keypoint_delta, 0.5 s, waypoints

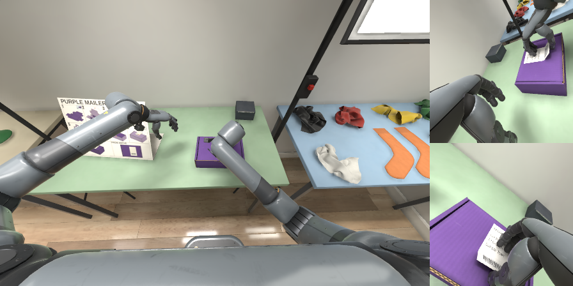R 44 567 412, -1 99 -10, 3 10 99, 46, tips 16 16 124, 26 78 125, 6 78 124, -15 78 121. L -219 487 443, 0 100 -1, -73 -1 -69, 60, tips 17 -9 124, 27 -85 125, 6 -85 124, -16 -86 121. Base. Head -1 52. Camera 661, 0 79 62, 100 0 0

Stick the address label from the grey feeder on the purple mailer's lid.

R499501494501497478503502518t502489499i501510500m500508500r500507500 L500500500496500497503500503t500500500i500500500m500500500r500500500 B500500500 E499500
